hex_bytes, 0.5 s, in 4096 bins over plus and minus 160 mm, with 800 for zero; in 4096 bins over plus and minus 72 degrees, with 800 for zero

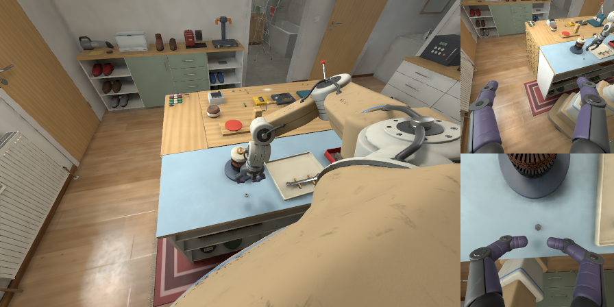R 84 622 401, -5 99 15, 99 3 10, 28, tips 0 -22 130, 0 22 131. L -545 238 -167, 12 51 85, 99 -8 -10, 126, tips 0 75 146, 0 -74 147. Base. Head -42 48. Camera 1583, 1 74 68, 100 -1 0

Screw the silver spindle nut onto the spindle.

74D81FA8E7CC72C83AC7A800800800800800800800800800800800800000800800800800800800800800800800800
